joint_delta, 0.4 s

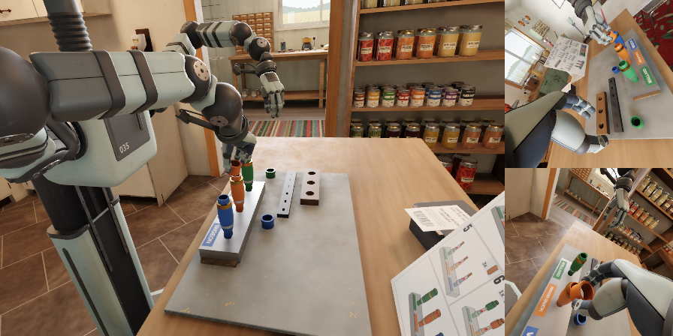R joints 122 38 70 115 37 -28 -63, 394 -21 181, -27 7 -96, 31 95 -2, 27, tips 13 20 104, 20 59 105, 5 59 105, -8 36 47. L joints 168 60 21 114 40 -35 -87, 436 277 218, 0 1 -100, -56 83 0, 39, tips 12 -13 105, 20 -65 106, 5 -65 105, -9 -34 55. Torso joints 727. Base. Camera 582 -566 460, -23 86 -45, 97 22 -8

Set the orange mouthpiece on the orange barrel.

R482462500484484525512485t500509498i500497499m500494498r500500500 L500500500500500500500499t500500500i500501500m500500500r500500499 B500500500
